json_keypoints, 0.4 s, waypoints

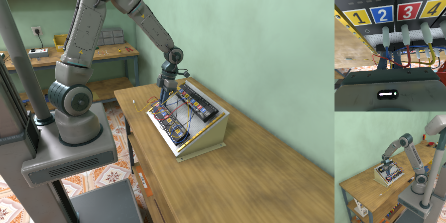R 432 49 106, -22 -1 -98, 1 -100 1, 17. Base. Camera 124 -675 564, 35 76 -55, 91 -41 1
{"arm": {"points": [458.7, 50.2, 222.9, 432.3, 67.3, 105.6, 432.5, 30.1, 106.0]}, "base": [0.0, 0.0, 0.000]}

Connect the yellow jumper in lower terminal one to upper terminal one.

{"arm": {"points": [462.0, 49.9, 236.7, 435.7, 66.8, 119.4, 436.0, 29.6, 119.9]}, "base": [-0.2, 0.0, 0.000]}
